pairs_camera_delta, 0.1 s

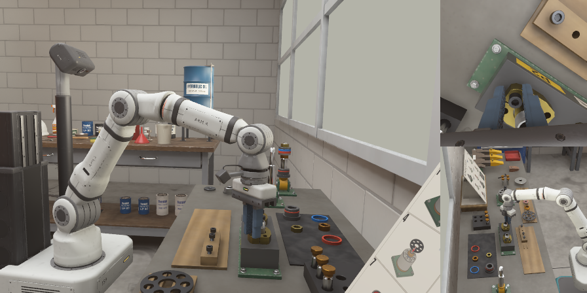R 78 204 821, -2 99 13, -57 -12 81, 21. Base. Camera 397, 2 -99 -13

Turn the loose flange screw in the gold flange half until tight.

position x=+3 y=+0 z=-3 rotation rx=+0.7 ry=-29.7 rz=-3.9 | base forward=+0 left=+0 turn_left=+0.0
